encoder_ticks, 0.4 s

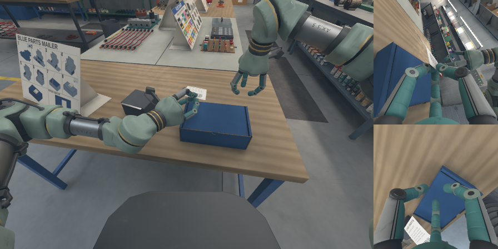R joints 102 34 -86 85 -130 118 20, 590 -208 171, 18 -3 -98, -97 15 -18, 35, tips 0 -26 146, 23 13 146, -22 13 146. L joints 84 36 -101 131 5 -64 -64, 531 -22 174, 75 -66 -9, 10 -2 99, 0, tips 0 8 146, 5 -3 145, -6 -5 146. Torso joints 253. Base. Head 0 46. Camera 107 0 489, 69 0 -72, 0 -100 0
3210,2436,1067,3011,568,3394,2270,35,0,-26,146,23,13,146,-22,13,146,3003,2463,904,3540,2104,1323,1315,0,0,8,146,5,-3,145,-6,-5,146,253,0,0,2048,2049,2571

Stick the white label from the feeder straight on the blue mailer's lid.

3210,2436,1068,3012,568,3394,2271,36,0,-25,146,23,13,146,-22,13,146,2963,2279,920,3468,2190,1163,1346,0,0,-1,142,-6,3,138,5,4,138,253,0,0,2048,2049,2571
